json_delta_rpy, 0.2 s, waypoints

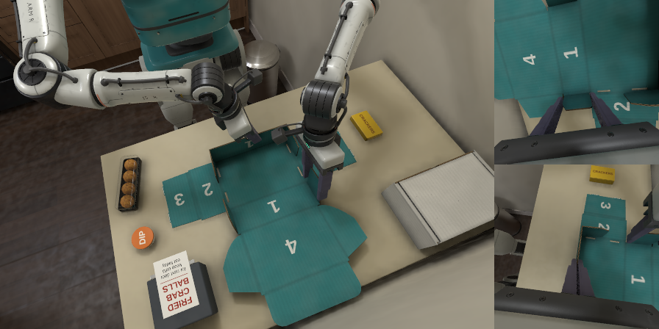R 441 81 863, 0 35 -94, 100 0 0, 2. L 621 177 851, 27 1 -96, -96 0 -27, 66. Camera 805 -36 1471, -43 10 -90, 33 94 -5

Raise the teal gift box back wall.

{"right": {"position": {"x": 0.1, "y": -0.6, "z": -4.0}, "rotation": {"roll": -0.2, "pitch": 0.2, "yaw": -0.1}, "grip": 0.00}, "left": {"position": {"x": -8.5, "y": -1.8, "z": 3.4}, "rotation": {"roll": -0.3, "pitch": -8.6, "yaw": -0.5}, "grip": 0.48}}
